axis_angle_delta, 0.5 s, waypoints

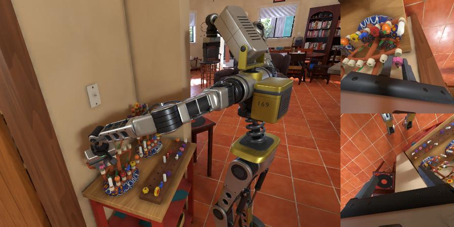R 327 -97 1329, 0 0 -100, 0 100 0, 110. L 392 644 941, 42 -4 -91, 9 100 0, 26. Base. Camera -334 864 1456, 68 -62 -38, -69 -72 -6

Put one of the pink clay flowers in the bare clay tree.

right position: 0.0 0.0 0.0
left position: 0.0 0.0 -0.9; gripper: 2.2
base: 0.0 0.0 0.0
